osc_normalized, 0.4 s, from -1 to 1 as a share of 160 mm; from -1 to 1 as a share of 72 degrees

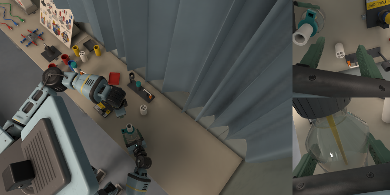R 418 -52 64, 45 83 -33, 88 -47 0, 82. L 438 25 303, 3 9 -100, 52 85 9, 58. Base. Camera 219 -314 1282, 34 25 -91, 61 -79 1

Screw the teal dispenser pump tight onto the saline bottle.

[0.000, 0.000, 0.000, 0.000, 0.000, 0.000, -0.31, -0.074, -0.267, 0.023, -0.041, 0.002, 0.558, -0.06, 0.000, 0.000, 0.000]
